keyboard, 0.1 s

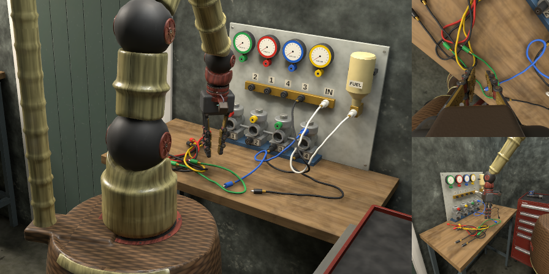R 46 656 1448, -2 100 5, 97 1 23, 27. Base. Camera 746, 1 39 92, 100 -3 0

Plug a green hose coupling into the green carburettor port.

> a5 f1 w7 q9
